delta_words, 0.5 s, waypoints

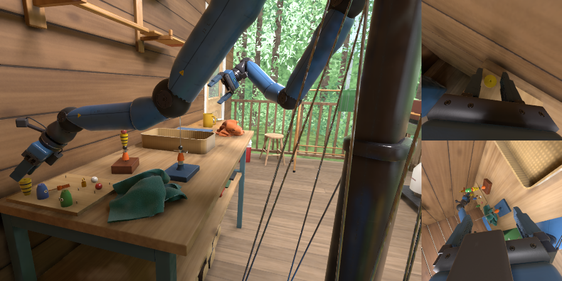R 25 41 1131, -69 62 -38, 47 78 42, 94. L -553 265 645, -70 71 -7, -11 0 99, 41. Base. Camera 348, 0 24 97, 100 -2 0

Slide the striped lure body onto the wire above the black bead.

R right 0 L down 27 B500500500
